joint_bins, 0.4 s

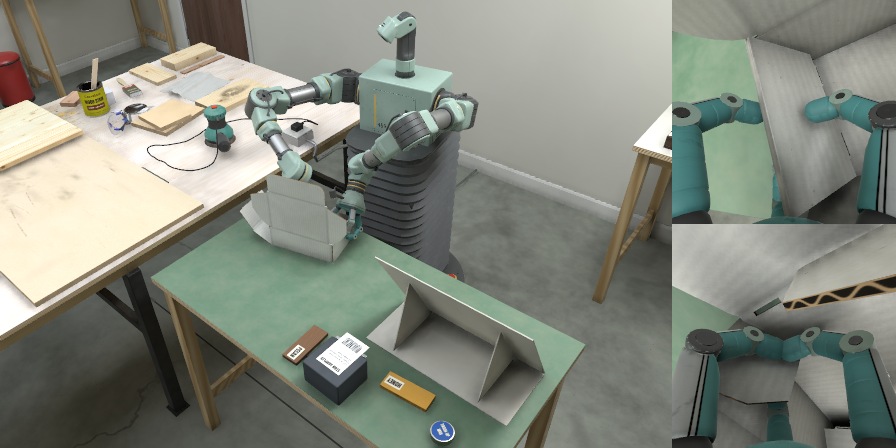R joints 101 24 -121 96 -122 72 117, 577 -136 11, 31 -6 -95, -47 86 -21, 1, tips 0 -8 127, 4 2 127, -12 -3 136. L joints 109 1 -134 121 -164 94 29, 518 40 49, 75 10 -65, 17 -98 5, 38, tips 0 29 131, 22 -13 132, -23 -16 132. Torso joints 281. Base. Camera 1721 837 1236, -65 -44 -62, -53 85 -4

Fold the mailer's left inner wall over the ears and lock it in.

128 128 128 128 128 128 128 20 128 128 128 128 128 128 128 128 128 127 131 129 126 131 123 125 64 128 128 128 128 128 128 128 128 128 128 128 128 128
